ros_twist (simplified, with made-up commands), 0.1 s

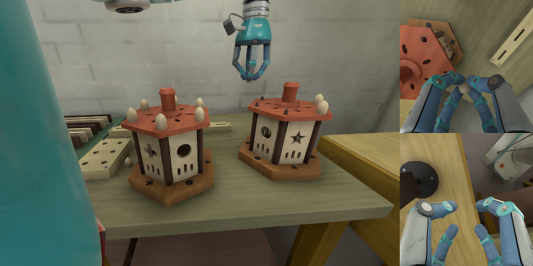R 420 -285 234, -1 -1 -100, 5 100 -1, 39, tips 0 -26 123, 26 0 123, 0 26 123, -26 0 123. L 542 346 207, 1 0 -100, -69 73 -1, 11, tips 0 10 122, 13 0 123, 0 -14 123, -12 0 123. Base. Head 52 24. Camera 156 72 249, 56 72 -42, 78 -62 -2

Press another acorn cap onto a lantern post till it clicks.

right_twist: {linear: {x: 0.000, y: 0.000, z: 0.000}, angular: {x: 0.00, y: 0.00, z: 0.00}}
right_gripper: {position: 0.039}
right_thumb: {thumb_x: 0.000, thumb_y: 0.000, thumb_z: 0.000}
right_index: {index_x: 0.000, index_y: 0.000, index_z: 0.000}
right_middle: {middle_x: 0.000, middle_y: 0.000, middle_z: 0.000}
right_ring: {ring_x: 0.000, ring_y: 0.000, ring_z: 0.000}
left_twist: {linear: {x: 0.050, y: -0.117, z: -0.039}, angular: {x: 0.00, y: 0.00, z: 0.00}}
left_gripper: {position: 0.001}
left_thumb: {thumb_x: 0.000, thumb_y: 0.000, thumb_z: 0.000}
left_index: {index_x: 0.000, index_y: 0.000, index_z: 0.000}
left_middle: {middle_x: 0.000, middle_y: 0.000, middle_z: 0.000}
left_ring: {ring_x: 0.000, ring_y: 0.000, ring_z: 0.000}
cmd_vel: {linear: {x: 0.000, y: 0.000}, angular: {z: 0.00}}
head: {pan: 0.00, tilt: 0.00}
